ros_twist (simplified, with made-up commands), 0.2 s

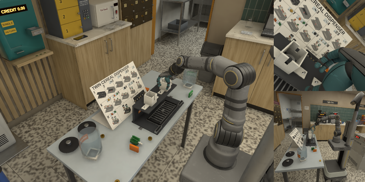R 473 -166 252, 0 1 -100, 99 -12 0, 40, tips 12 13 104, 20 65 105, 5 66 105. Base. Camera 32 694 887, 49 -66 -57, -81 -59 -1

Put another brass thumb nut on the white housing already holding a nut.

twist: {linear: {x: -0.012, y: 0.054, z: 0.010}, angular: {x: 0.00, y: 0.00, z: 0.20}}
gripper: {position: 0.040}
thumb: {thumb_x: 0.000, thumb_y: 0.000, thumb_z: 0.000}
index: {index_x: 0.000, index_y: 0.000, index_z: 0.000}
middle: {middle_x: 0.000, middle_y: 0.000, middle_z: 0.000}
cmd_vel: {linear: {x: 0.000, y: -0.002}, angular: {z: 0.00}}
